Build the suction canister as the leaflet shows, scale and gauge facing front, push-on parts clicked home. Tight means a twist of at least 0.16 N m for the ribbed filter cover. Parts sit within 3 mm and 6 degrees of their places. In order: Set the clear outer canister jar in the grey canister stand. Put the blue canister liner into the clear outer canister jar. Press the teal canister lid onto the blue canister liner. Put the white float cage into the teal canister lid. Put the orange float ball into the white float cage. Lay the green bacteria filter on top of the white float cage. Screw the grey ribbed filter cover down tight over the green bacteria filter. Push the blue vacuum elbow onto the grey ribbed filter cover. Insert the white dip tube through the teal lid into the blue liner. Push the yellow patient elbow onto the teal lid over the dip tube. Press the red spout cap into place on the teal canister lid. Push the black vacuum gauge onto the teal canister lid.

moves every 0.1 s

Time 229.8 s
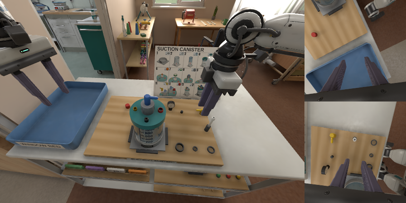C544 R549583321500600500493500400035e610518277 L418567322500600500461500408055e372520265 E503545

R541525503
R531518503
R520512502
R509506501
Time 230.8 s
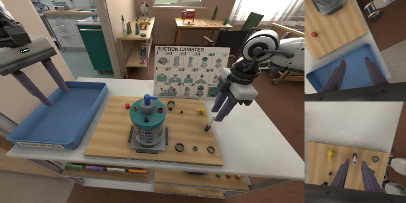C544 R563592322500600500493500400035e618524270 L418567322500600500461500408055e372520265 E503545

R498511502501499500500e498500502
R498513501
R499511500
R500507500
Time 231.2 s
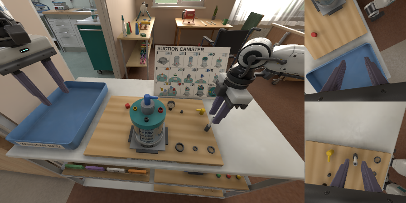C544 R563597323500600501494501400035e617524271 L418566322500600500461500408055e372520265 E503545

hold
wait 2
R500500500500500500474
hold
hold
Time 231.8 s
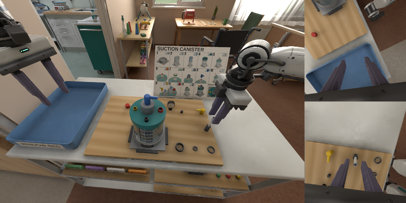C544 R563597323500600501494501400024e617525271 L418566322500600500461500408055e372520265 E503545

hold
hold
hold
R500495500500500500496
R500485500
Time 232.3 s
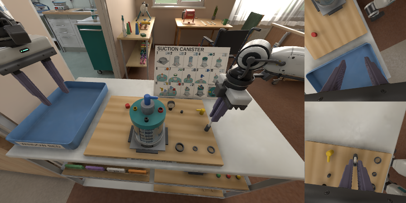C544 R563597323500600501494501400013e617525271 L418566322500600500461500408055e372520265 E503545

R499477500
R497474500
R487471502
R472468505
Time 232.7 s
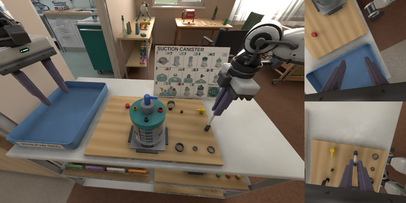C544 R560585323500600501494501400013e616520272 L418566322500600500461500408055e372520265 E503545

R459467507
R451467508e463477525
R448468509
R447468509
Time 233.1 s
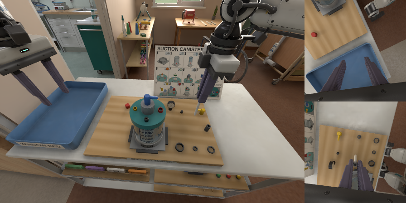C544 R540571327501600500494500400013e600511282 L418566322500600500461500408055e372520265 E503545

R448469508
R448469509
R447469509
R447469508
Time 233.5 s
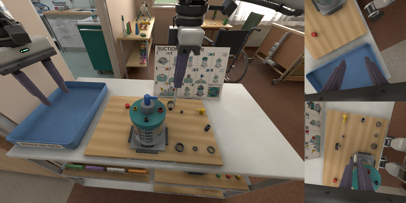C544 R517557330500600500494500400013e578504290 L418566322500600500461500408055e372520265 E503545

R447470505
R446471500
R449478490
R455488477
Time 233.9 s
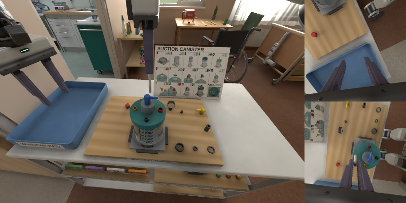C544 R494545329501600500494500400013e554499290 L418566322500600500461500408055e373520265 E503545

R466499474e482492494
R480508480
R492510490
R498506497
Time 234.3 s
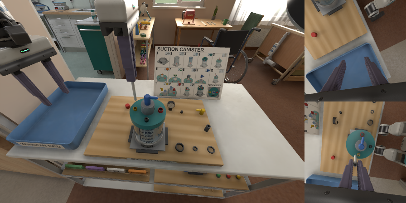C544 R484547321500600501494501400013e549497288 L418567322500600500461500408055e372520265 E503545

hold
R500500499
hold
hold
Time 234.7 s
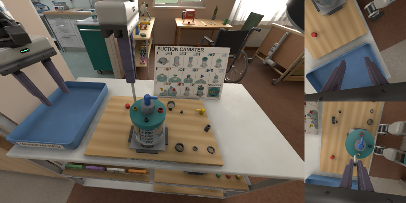C544 R484547321500600501494501400013e549497289 L418567322500600500461500408055e372520265 E503545

R500505494
R499512488
R499521490
R500527496
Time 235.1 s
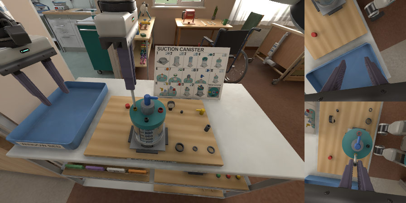C544 R483552317500600501494501400013e552499290 L418567322500600500461500408055e372520265 E503545

R500530500500500501500
R500529500
R500527500
R500524500
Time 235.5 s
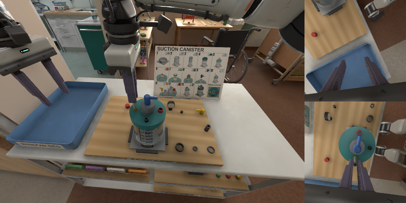C544 R483565317499600501494501400013e555504292 L418567322500600500461500408055e372520265 E503545

R500519500
R500515500
R500513500
R500511500
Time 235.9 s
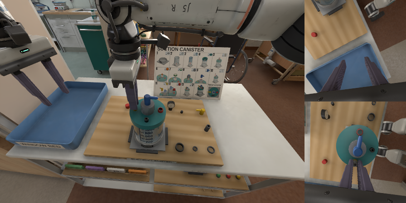C544 R483572317499600501494501400013e556507294 L418567322500600500461500408055e372520265 E503545

R500507500
hold
hold
R500500500
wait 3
R500500500500500500527
hold
hold
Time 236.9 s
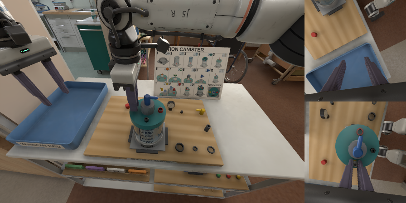C544 R483574317499600501494501400013e556508294 L418567322500600500461500408055e372520265 E503545

hold
hold
hold
R500496500
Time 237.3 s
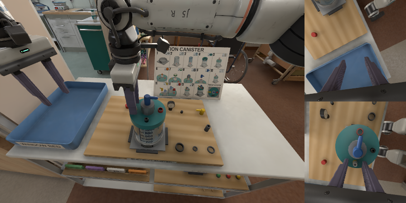C544 R483574317499600501494501400040e556508294 L418567322500600500461500408055e372520265 E503545

R500488500
R501476503
R503463508
R507462518
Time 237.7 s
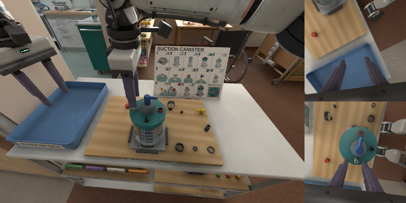C544 R484564319499600501494501400040e555504292 L418567322500600500461500408055e372520265 E503545

R516478531
R526498538
R538516533
R544526523
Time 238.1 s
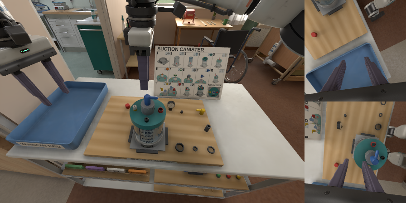C544 R495561333499600501494501400040e559505293 L418567322500600500461500408055e372520265 E503545

R547531515
R547532511
R547533509
R547532509499500499500
